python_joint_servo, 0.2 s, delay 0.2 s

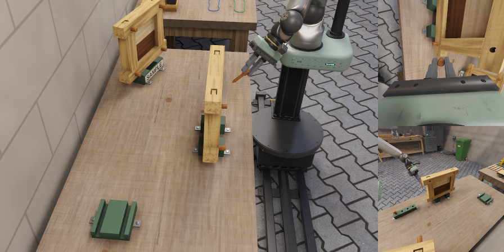R joints 2 21 -16 108 -47 33 2, 561 -255 208, 29 -58 -76, 22 -73 64, 17. Torso joints 413. Base. Camera 1828 -258 1006, -75 -12 -65, -17 99 0
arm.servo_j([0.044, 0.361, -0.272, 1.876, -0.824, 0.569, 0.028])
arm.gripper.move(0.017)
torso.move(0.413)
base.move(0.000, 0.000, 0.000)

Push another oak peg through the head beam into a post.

arm.servo_j([-0.149, 0.576, -0.351, 1.611, -1.059, 0.761, 0.176])
arm.gripper.move(0.000)
